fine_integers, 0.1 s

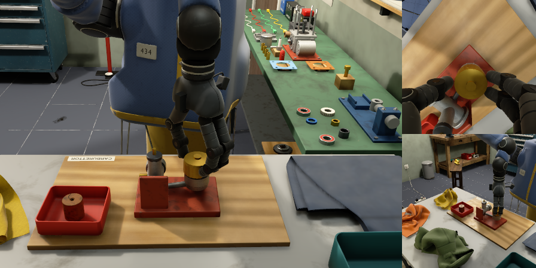R 588 200 108, -1 0 -100, 55 84 0, 54, tips 0 -38 176, 15 38 178, -15 38 178. Camera 1281 349 563, -85 -17 -49, -22 98 3
58832,20021,10798,-8940,-30008,-23,5376,0,-3805,17619,1517,3828,17847,-1517,3815,17774

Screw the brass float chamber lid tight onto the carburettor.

58822,20095,11963,-4699,-31074,47,5696,0,-3950,17628,1517,3964,17851,-1517,3969,17774
